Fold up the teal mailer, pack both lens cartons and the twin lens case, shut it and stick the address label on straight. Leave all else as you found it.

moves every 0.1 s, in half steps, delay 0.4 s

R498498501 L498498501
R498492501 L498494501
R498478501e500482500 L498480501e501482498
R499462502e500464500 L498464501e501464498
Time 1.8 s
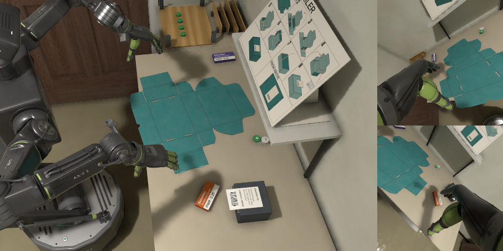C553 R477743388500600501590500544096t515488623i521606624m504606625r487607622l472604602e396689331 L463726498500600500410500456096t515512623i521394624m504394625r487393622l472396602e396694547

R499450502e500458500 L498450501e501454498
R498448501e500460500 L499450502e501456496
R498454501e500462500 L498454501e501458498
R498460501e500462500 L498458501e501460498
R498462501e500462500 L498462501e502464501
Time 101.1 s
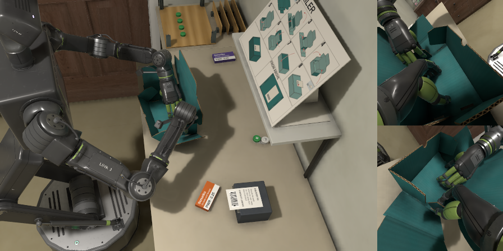C553 R502790459526596490471517594024t517541624i521554625m504606625r488607621l474605601e465754379 L483796491501600501465500594070t516497624i521412625m504413625r487410622l472409609e409757542

R500504500t502516496
hold
R500510500
R499516502
R500520500
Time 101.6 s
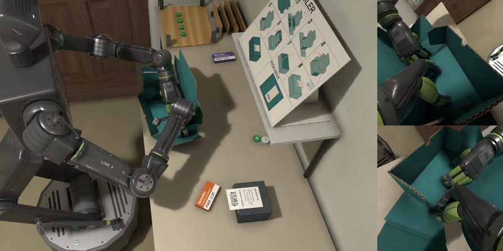C553 R501792459527595484472523593028t515532625i520545621m504606625r488607621l472604602e466754380 L483796491501600501465500594070t516497624i521412625m504412625r487410622l472409609e409757542

R500522500m500501500
R501524498m500502500
R500524500494500500500m500503500
R499520502484500498500 L496534505
R499518504474500495500
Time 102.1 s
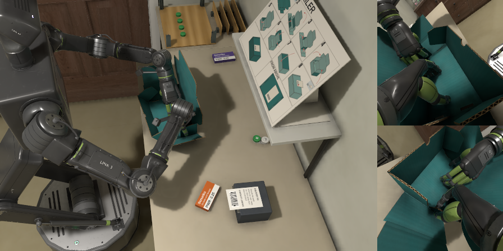C553 R501792460527595486472522594027t515532625i520544621m504605625r488607621l472604602e465755380 L483796491501600501464500593070t516497624i521412625m504412625r487410622l472409609e409757542

R499524502478500496500
R498530499
hold
R499530496
hold
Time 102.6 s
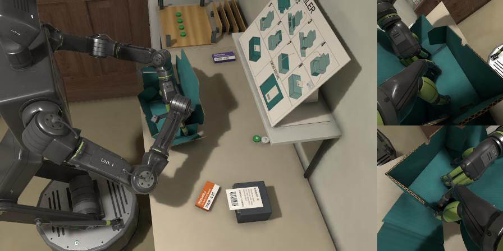C553 R501792461530593479473530592027t515533625i520546622m505604624r488607621l472604602e467753383 L483796492501600501464500593070t516496624i521410625m504411625r488414622l472409609e409757542

hold
L497514501
L498490499501500503500
L498460499499500502500t500499500
L501428498498500499500t500501500r500497499
L498408499496500501500
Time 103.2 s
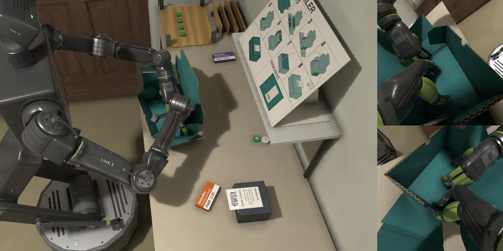C553 R501792461530593480473529592027t516533625i520546622m504603624r488607621l472604602e467754383 L483796492501600501464499593070t515495625i521410625m504410625r488414622l472409609e409757542

L495398502494500500500t500501500r500499500
L487402506492500499500
L477416511487500500500
L466444518477500498500
L460472522470500496500
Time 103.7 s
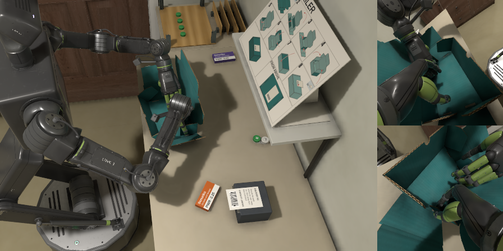C553 R501792461530593479472529592026t516532625i520546622m504601624r488607621l472604602e467754383 L482777492501600498463502593070t515496625i521411625m504411625r487410621l472409609e411751546

L455492525463500496500
R501528492487502500500 L450498527463502496500i500499500
L448502528463502496500
L450504527466500494500
L471502515480500497500
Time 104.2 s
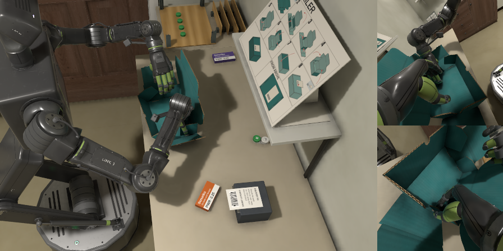C553 R501792461530593479472529592026t516532625i520546622m504601624r488607621l472604602e467754383 L471763496505596472464528589070t515496625i521411625m504411625r487410622l472409609e401752553

L492500504
hold
hold
hold
L502502501
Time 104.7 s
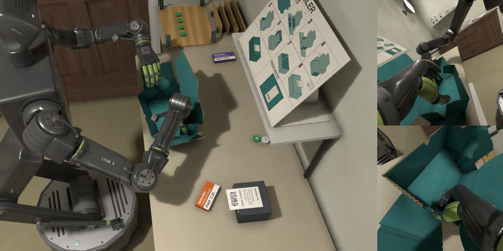C553 R501792461531593479473530591026t516532625i520546622m505601624r488607621l472604602e467754384 L462763500508588454466546582070t515496625i521410625m504411625r487410622l472409609e385758555

L504504499
L505504498
hold
hold
hold
Lt508496501i501495499m500498500
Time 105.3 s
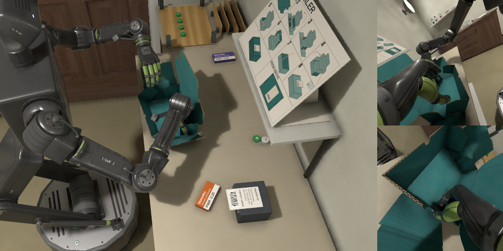C553 R501792461531593479473530591026t516532625i520546622m505601624r488607621l472604602e467754384 L462764500508589454466545582070t515496625i521410625m504411625r487410622l472409609e386758555

Lt537475497i502479495m500488500r500494500l500499499
Lt555449483i503466488m500462495r499480497l497493497
Lt547429464i505457477m500451487r496459487l492479488
Lt509424453i504467478m500452478r495455479l489472481
Lt486446464i503482485m500475485r496468480l491475481
Lt481471481i501494493m500489491l495487488
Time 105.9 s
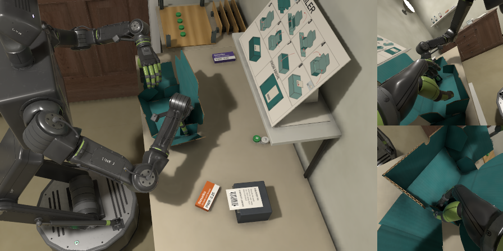C553 R501792461530593479473530591026t516532625i520546622m505601624r488607621l472604602e467754384 L463764499508589454466545582066t551475623i522391621m504396626r487402621l472409609e386758555

Lt491491494i500497496m500495494r500495494l498494493
Lt495497500l499498497
L501522498t497499500m500497497l499497496
L498552493
L493576489t499500500
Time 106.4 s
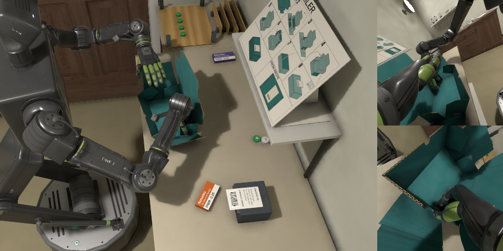C553 R501792461530593479473530591026t516532625i520546622m505601624r488607621l472604602e467754384 L462764499508589454466545582029t558397575i527358598m504350605r482357599l461380589e386758555

L491588488t499499500
L493588489t501500499
L493580489t500500499
L494566494500500500500t500500499
L497548497t495498500
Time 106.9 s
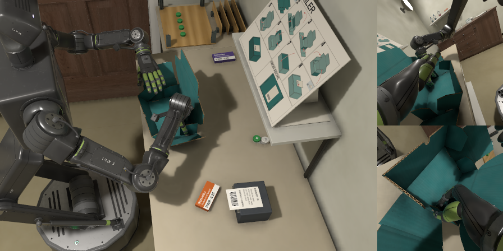C553 R501792461531593479473530591026t516532625i520546622m505601624r488607621l472604602e467754384 L461781497507589454466545582030t556396575i526357597m504347602r483355597l460377585e381763551

L506528500t497499500
L520512505t497499500
L530502506t502501500
L533500508
L535502508
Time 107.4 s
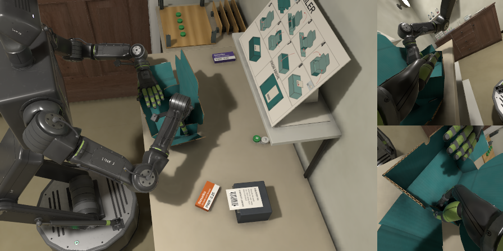C553 R501792461531593479473530591026t516532625i520546622m504601624r488607621l472604602e467754384 L460795496507588454466546582029t554395574i526357597m504347602r483355597l460377585e378767547

L537504509
L535506508499500502500t501500500
L532508507499500504500
L526508505499500504500t499500500
L518508504498500506500
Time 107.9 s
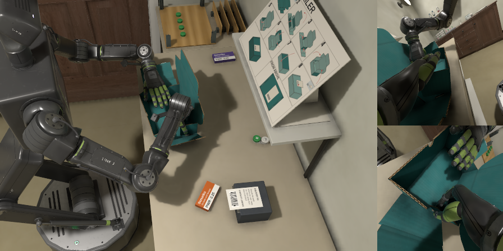C553 R501792461531593479473530591026t516532625i520546622m504601624r488607621l472604602e467754384 L468796499507588454466546582030t555396574i526357597m504347602r483355597l460377585e387767545

L510510501497500508500
L504510501497500508500t499499501
L500512500497500509500t500500501
L499512497497500509500t499499501
L499510497497500508500t501500500
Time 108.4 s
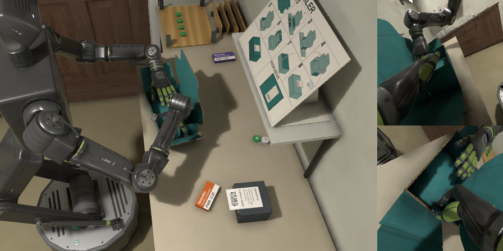C553 R501792461531593479473530591026t516532625i520546622m504601624r488607621l472604602e467754384 L474798500503588452464546581030t555396574i526357597m504347602r483355597l460377585e394766543

hold
Lt495498500
Lt496498500
Rt501513496i499494497m500506501
R502516494491500501500t500506499i500497499m500503501
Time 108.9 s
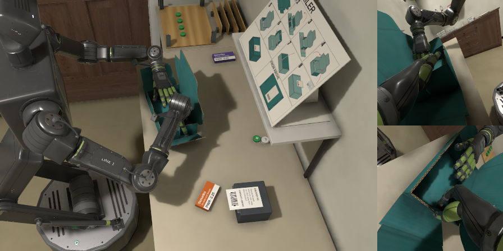C553 R501792461531593479473529592026t516532625i520546622m504601624r488607621l472604602e467754384 L474798500499587451462545581029t554396575i526357597m504347602r483355597l460377585e395766542

R503500499497500501500t500499500i500501500m500501500 Lt503501500
R502490501498500499500t500497500i501503500m500502500 Lt503501500
R501484503t500496499i500505500m500504499 Lt503501500
R499480502498500499500t500487499i500514501m500502500
R497478501t499488499i500523503m500497501l500500501
R496462499t499492500i501521503m500492502r500498500l500499501 L496510499498500506500t501501500
R494440498t499498500m500490501r500495500l500498502
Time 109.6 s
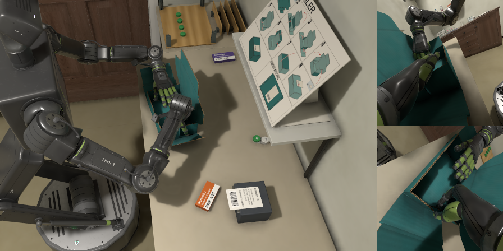C553 R501791461530593480472529592030t516530626i521548622m504603624r488607621l472604602e467753383 L474798500499587451462545581029t555396574i526357597m504347602r483355597l460377585e395766542

R493422491i500506501m500490501r500493500l500497502
R493412485m500490500r500492500l500496502
R496424475506500506500m500490500r500491500l500494503
R502446465515502518500m500490500r500490500l500493503 Lt501500500
R506464453521502524500m500490500r500490500l500493503 Lt498499500
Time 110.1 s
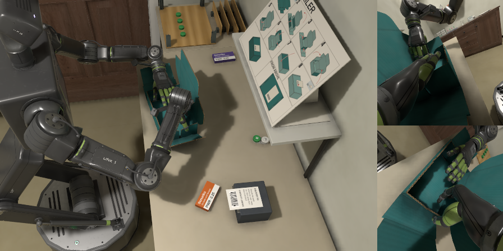C553 R500777461530593480472529591050t515519625i521573625m504595625r488602621l472603603e470748384 L474798500499587451462545581030t556397574i526357597m504347602r483355597l460377585e395766542

R509472444523500525500m500490500r500490500l500492503 Lt501500500
R510476442526500524500m500492500r500491500l500493502
R512478443525502526500r500491500l500492501 Lt501500500
R512482441521500524500r500491500l500491501 Lt499500500
R514484437520500522500l500490500 Lt498499500
